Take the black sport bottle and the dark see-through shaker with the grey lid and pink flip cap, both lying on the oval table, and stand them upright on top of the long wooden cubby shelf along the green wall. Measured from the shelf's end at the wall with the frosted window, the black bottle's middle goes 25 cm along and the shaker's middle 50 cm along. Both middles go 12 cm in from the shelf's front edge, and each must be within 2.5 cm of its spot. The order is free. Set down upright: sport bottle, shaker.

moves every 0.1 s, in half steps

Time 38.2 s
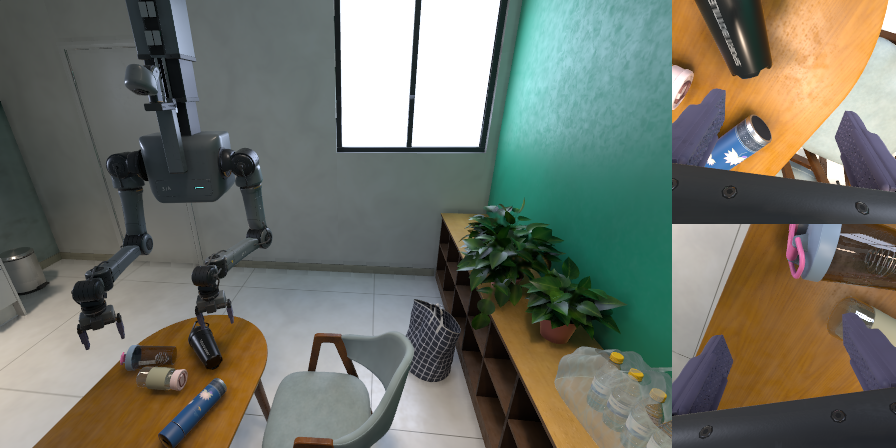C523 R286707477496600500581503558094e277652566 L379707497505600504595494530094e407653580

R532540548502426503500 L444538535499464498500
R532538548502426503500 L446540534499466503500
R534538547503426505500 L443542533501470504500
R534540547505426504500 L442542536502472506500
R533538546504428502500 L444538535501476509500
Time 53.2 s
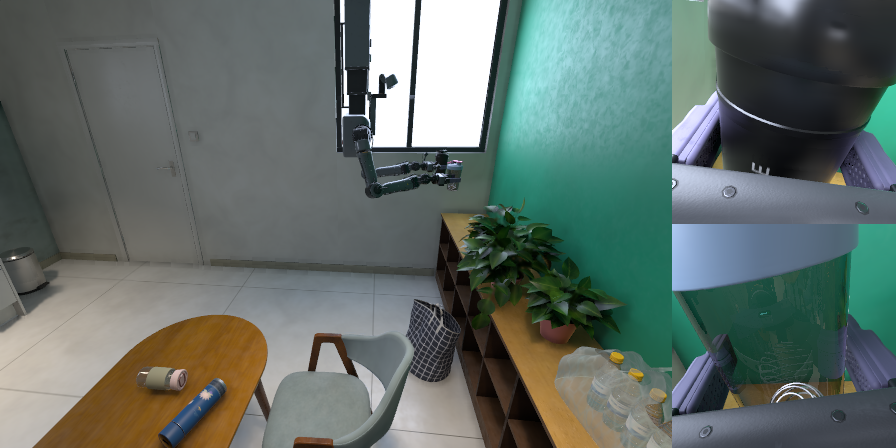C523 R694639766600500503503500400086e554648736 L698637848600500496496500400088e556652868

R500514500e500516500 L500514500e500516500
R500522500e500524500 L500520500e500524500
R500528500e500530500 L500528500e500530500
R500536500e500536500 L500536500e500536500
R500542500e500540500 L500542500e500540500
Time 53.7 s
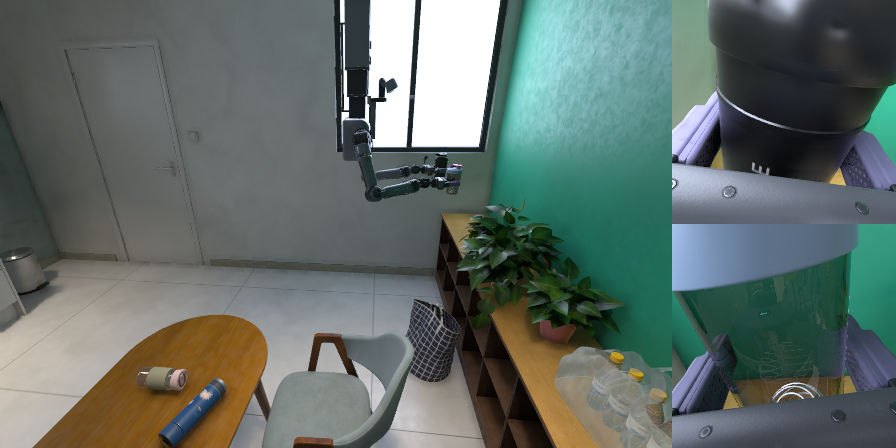C523 R694645766600500503503500400086e554655736 L698643848600500496496500400088e556659869

R500548500e500542500 L500548500e500542500
R500548500e500542500 L500548500e500542500
R502544499e500542500 L500544500e500540500
R502540499e500540500 L502540499e500540500
R500538500e500540500 L502538499e500540500
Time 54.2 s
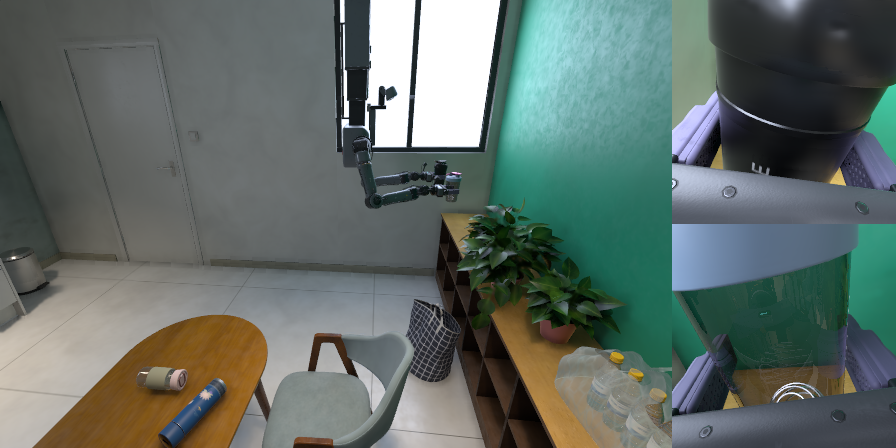C523 R694659766600500503503500400086e554667736 L698657848600500496496500400088e556671869

R500538500e500540500 L500538500e500540500
R500540500e500540500 L500540500e500540500
R501538502e500540500 L501540502e500540500
R501538502e500540500 L501540502e500540500
R500538500e500540500 L500538500e500540500
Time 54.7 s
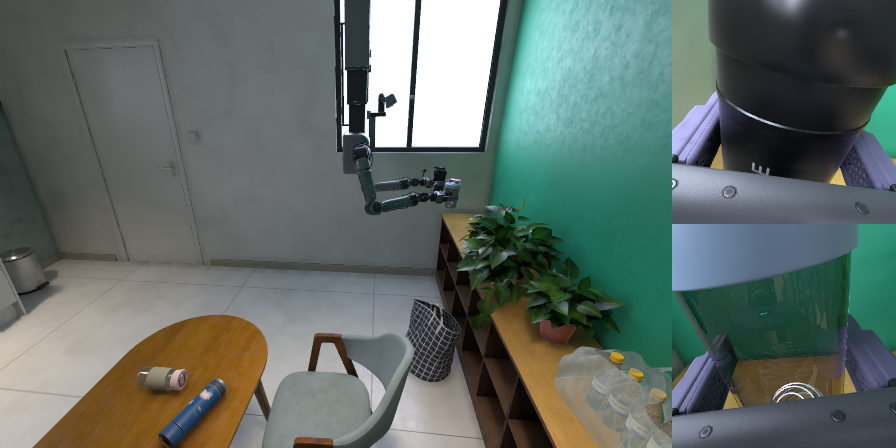C523 R694669766600500503503500400086e554678737 L698667849600500496496500400088e556682869

R500540500e500540500 L499540498e500540500
R500540500e500540500 L500540500e500540500
R502538499e500540500 L500538500e500540500
R502536499e500540500 L502536499e502540499
R500540500e500540500 L502540499e500540500
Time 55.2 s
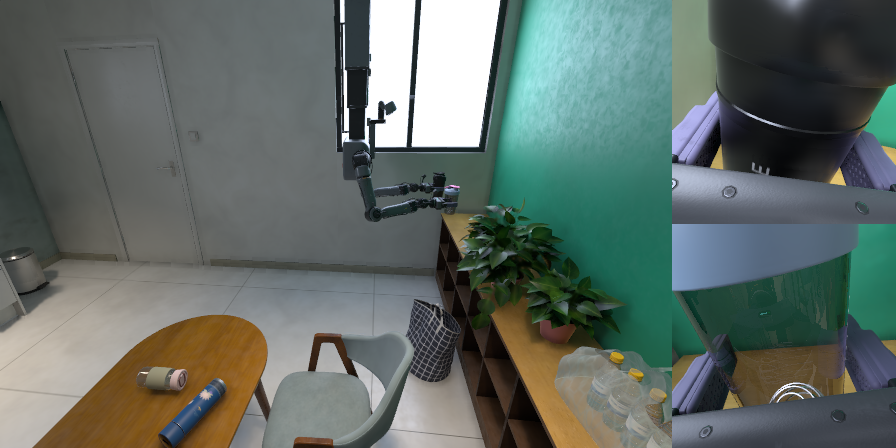C523 R694681766600500503503500400086e554689737 L698679848600500496496500400088e556693869

R500540500e500540500 L500540500e500540500
R500542500e500540500 L500540500e500540500
R500538500e500540500 L500540500e500540500
R500538500e500540500 L501540502e500540500
R500538500e500540500 L500538500e500540500
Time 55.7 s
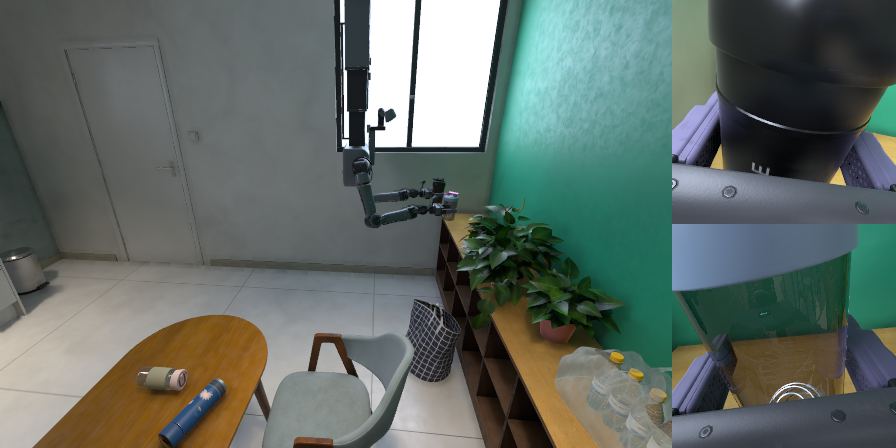C523 R694693766600500503503500400086e554700737 L698691848600500496496500400088e556704869

R500540500e500540500 L500538500e500540500
R500540500e500540500 L500540500e500540500
R502540499e502540499 L500540500e500540500
R502538499e502540499 L502538499e502540499
R500538500e500540500 L502538499e502540499
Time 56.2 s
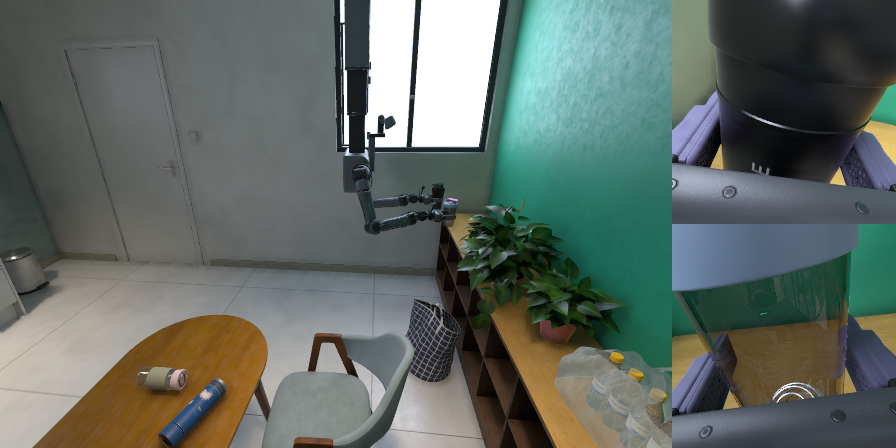C523 R694704766600500503503500400086e554712736 L698702848600500496496500400088e556716869

R500538500e500540500 L500538500e500540500
R501540502e500540500 L500538500e500540500
R501540502e500540500 L500540500e500540500
R500538500e500540500 L501538502e500540500
R500536500e500540500 L500536500e500540500
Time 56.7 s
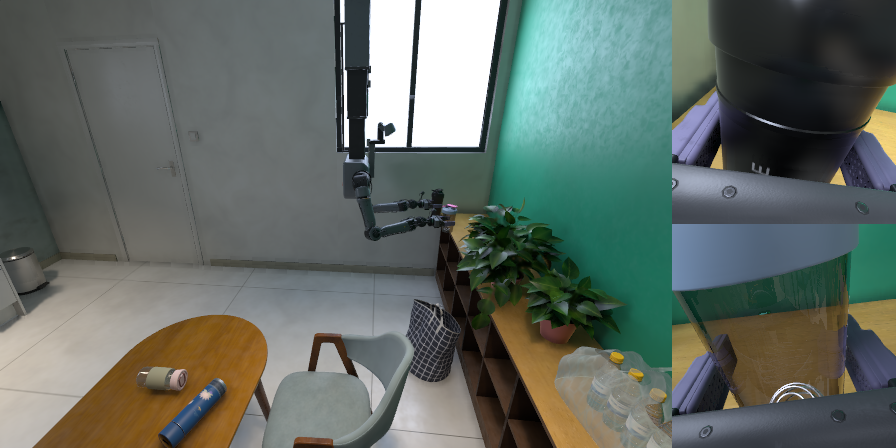C523 R694715766600500503503500400086e554723736 L698713848600500496496500400088e556727869

R502530499e502540499 L500530500e502540499
R502524499e502534499 L500524500e502534499
R500516500e500522500 L502516499e502522499
R500508500e500510500 L502508499e500510500
hold
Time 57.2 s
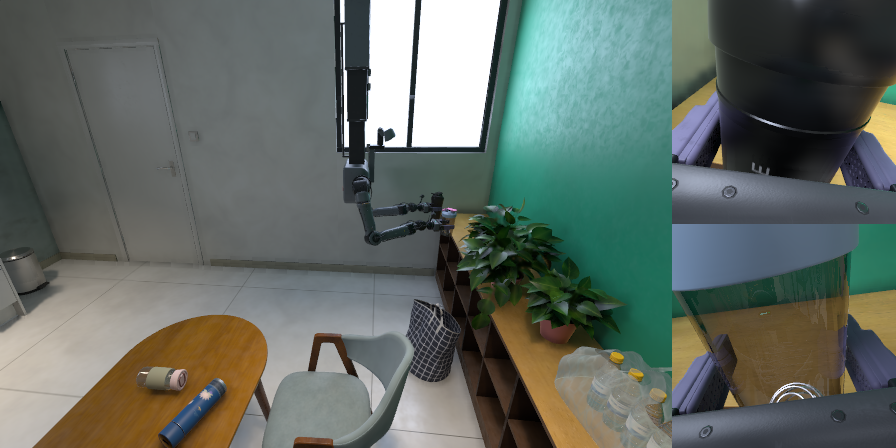C523 R694721766600500503503500400086e554730736 L698719848600500496496500400088e557735868

hold
R513502501 L512502497
R527502501e529490493 L528502491
R551500505e554480484 L554498481500502500500
R572498503e572472489 L575498472500504500500
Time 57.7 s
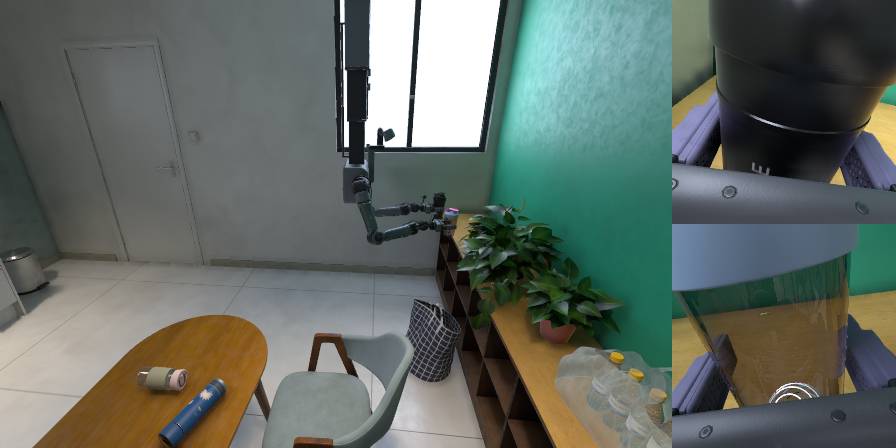C523 R698721766600500503503500400086e561728735 L702719847600500496496500400088e563734867

R586498503e579470510 L591498467500508500500
R591500507 L594500464500510500500e587468479
R589504511501502502500e580466531 L593502467500512500500e587464476
R586508510e585456530 L591504464501516502500e588456480
R585510506500502500500 L590506462501518502500e590448484
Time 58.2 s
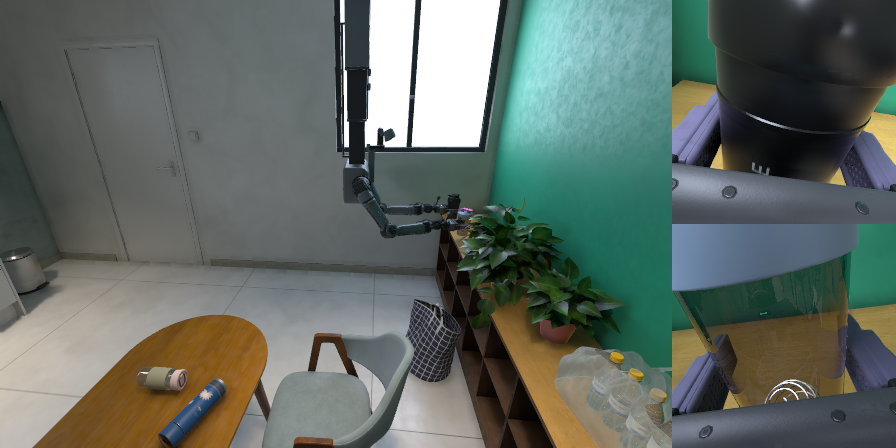C523 R724722767600500502502500400086e583718741 L730719836599500486486500401088e587724862

R583514505500502500500 L587508462498516501500e590440484
R562524507 L572514471500512500500e577440483
R540528507 L552516480
R517526503 L526518485499504503500
R503516501 L508518494
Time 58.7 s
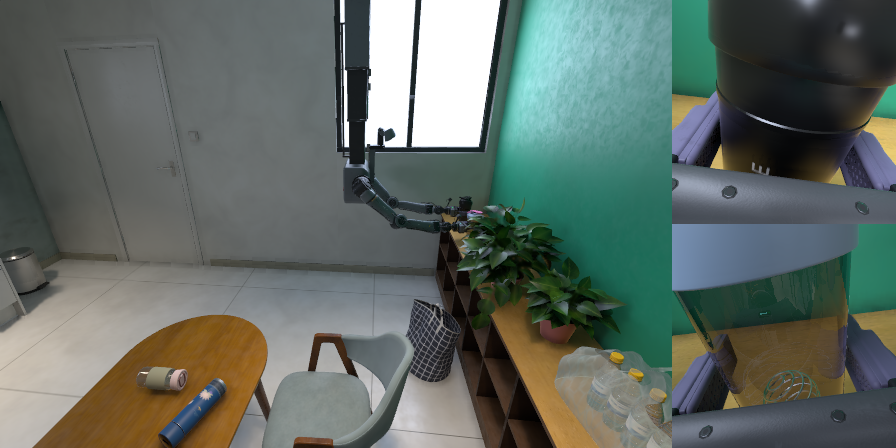C523 R740727768600500501501500400086e598708752 L747723829597500476476500403088e605710859

R500510500 L501510497500500500500
hold
hold
R500498500
hold
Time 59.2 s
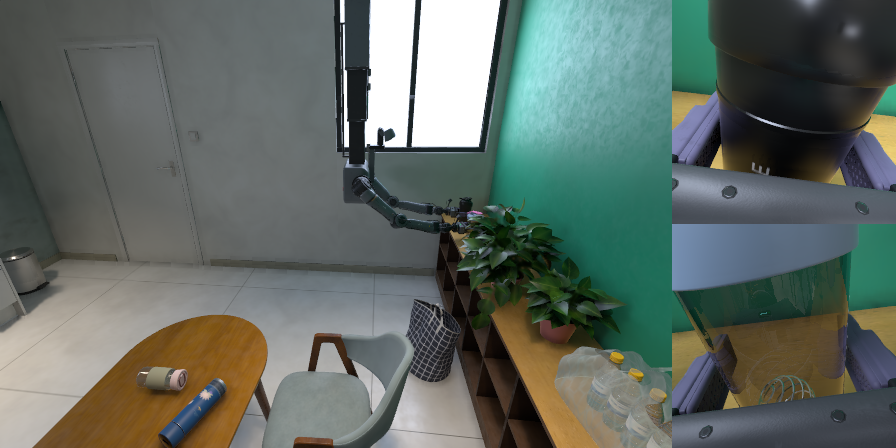C523 R739728768600500501501500400086e598708753 L747724829597500476476500403088e606709859

hold
hold
R502504499 L501504502
R502508499 L501508502
R501508502 L500508500e502496492
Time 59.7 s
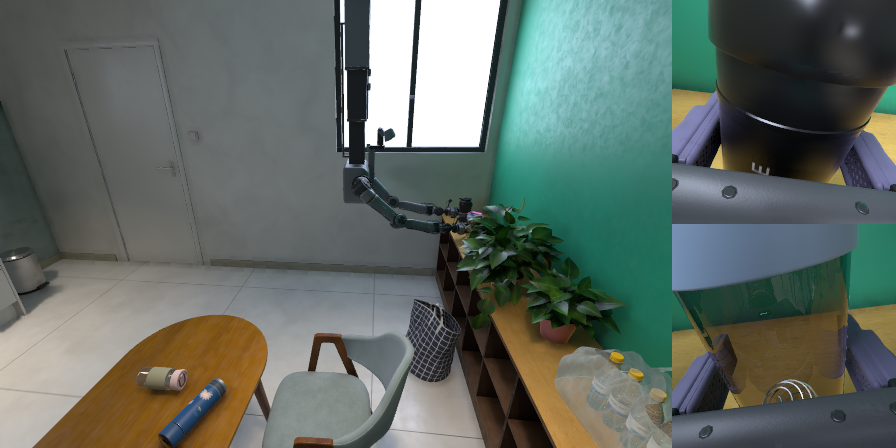C523 R739729768600500501501500400086e598708753 L747725829597500476476500403088e606709859

R501506502 L500506500e501494490
R502506499 L502506499e502496496
R501508497 L502506499
R500500500 L500500500
hold
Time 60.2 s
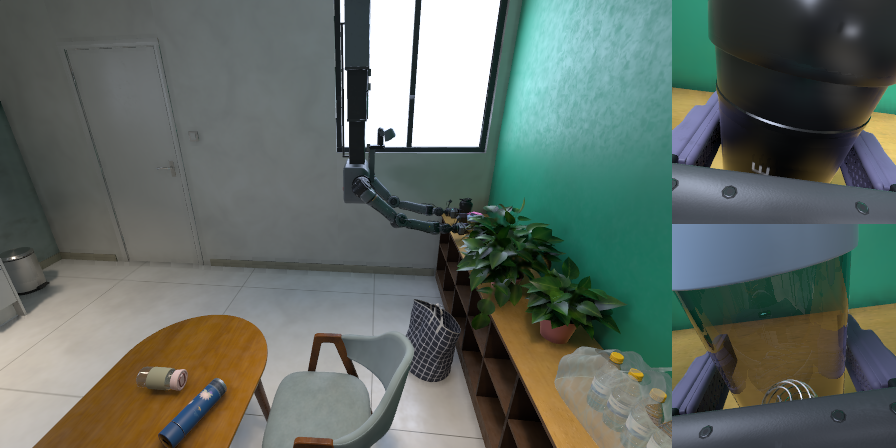C523 R740730768600500501501500400086e599707754 L747726829597500476476500403088e606709858

hold
hold
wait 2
R499500498500500500510 L500500500500500500510
hold
hold
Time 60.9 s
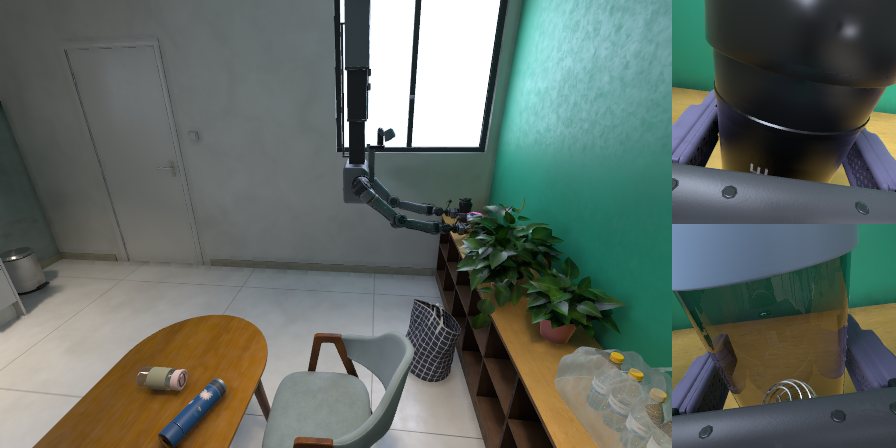C523 R739730768600500501501500400086e598708754 L747726829597500476476500403094e606709858

hold
hold
hold
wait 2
Le501502512
hold
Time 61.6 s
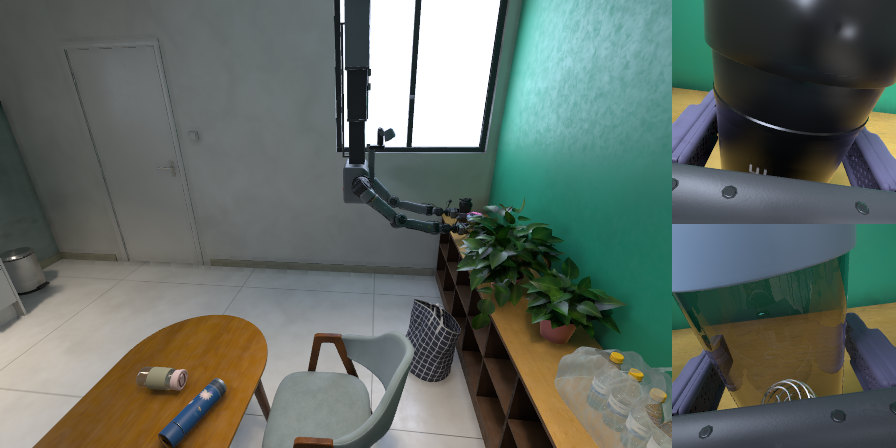C523 R739730768600500501501500400094e598707754 L747725829597500476476500403094e606709859

R496500501 L497500502
R488500501 L488500501
R474502498 L473502503
R458500499 L459502508
R444500499 L446500512e440546499
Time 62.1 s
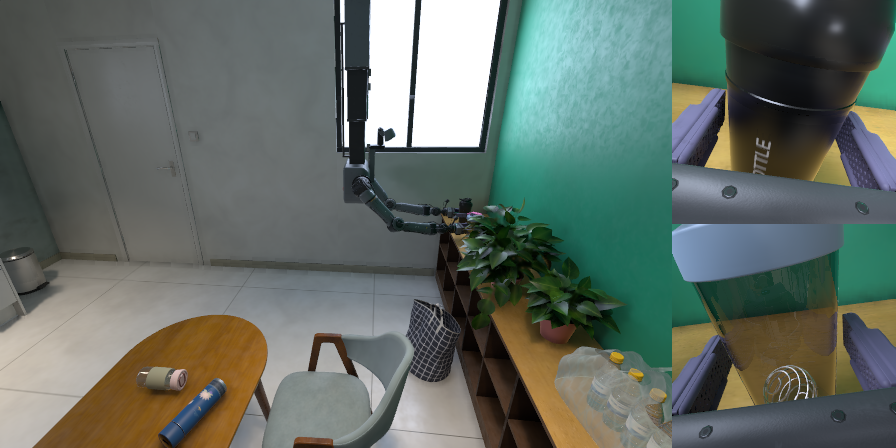C523 R733729768600500501501500400094e593713749 L741725830597501476476500403094e600714858

R432498499 L433498515e429550501
R425496499 L427496520e423550507
R422494499 L426494518e426546522
R427490498 L430492517e431540529
R431488500 L433488515e437532527
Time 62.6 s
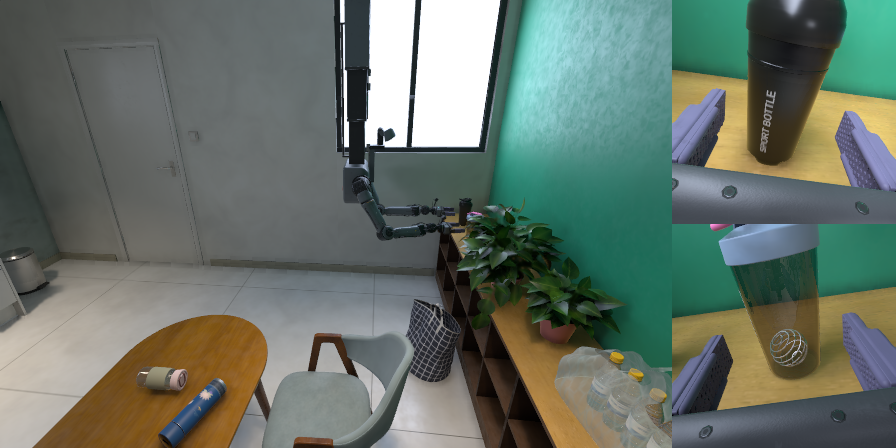C523 R712728768600500501501500400094e575723738 L720724835597501476476500403094e580727862

R444488499 L444488513e446524519
R463490498 L461490507
R482492498 L482492505
R496496501
hold
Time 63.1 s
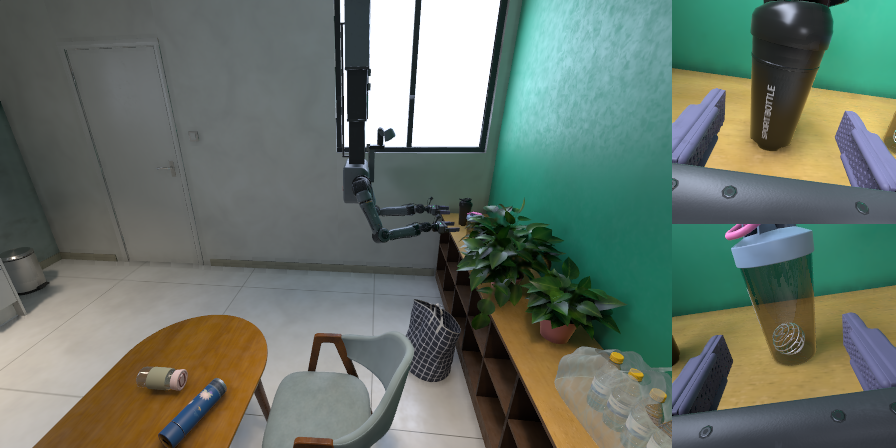C523 R704726768600500501501500400094e567725733 L713722837597500476476500403094e571731865

hold
hold
hold
hold
L500500500
hold
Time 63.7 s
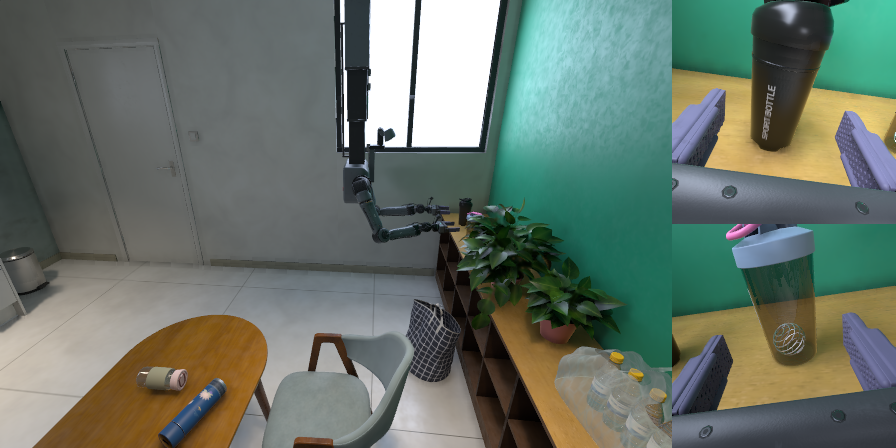C523 R704726768600500501501500400094e567725733 L713722837597500476476500403094e571731865

hold
hold
hold
hold
hold
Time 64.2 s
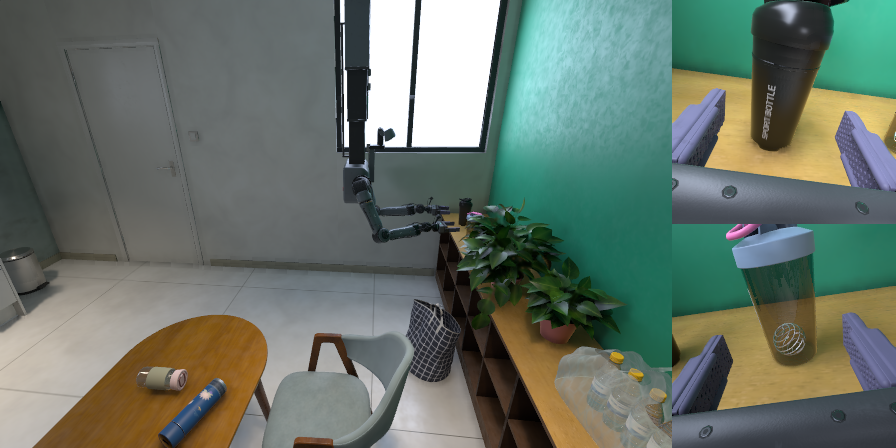C523 R704726768600500501501500400094e567725733 L713722837597500476476500403094e571731865

hold
hold
